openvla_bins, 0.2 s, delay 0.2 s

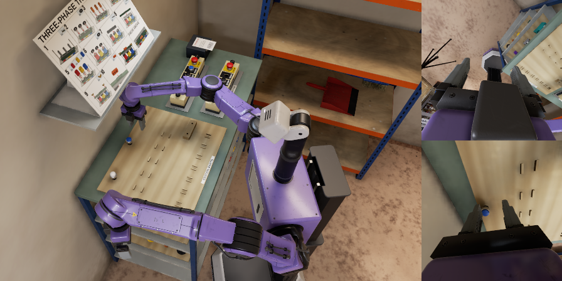R -327 -69 1641, -1 59 81, 94 28 -19, 46. L -252 294 1111, -3 59 81, -11 -80 58, 94. Base. Camera 1397, 3 -59 -81

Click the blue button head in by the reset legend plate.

124 135 133 128 128 127 124 128 128 128 128 128 128 255 128 128 128
